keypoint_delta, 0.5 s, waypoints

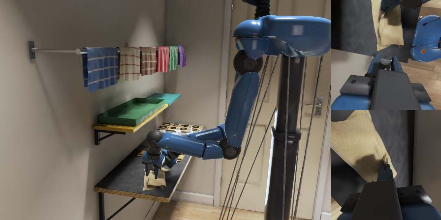R -42 662 1475, -66 74 12, -72 -67 19, 2. L -52 607 1303, -6 93 37, 95 17 -27, 35. Base. Camera 1468, 0 22 98, 100 -2 0

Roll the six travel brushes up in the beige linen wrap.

R501500500512513497486488504 L500500500500500501500500501 B500500500
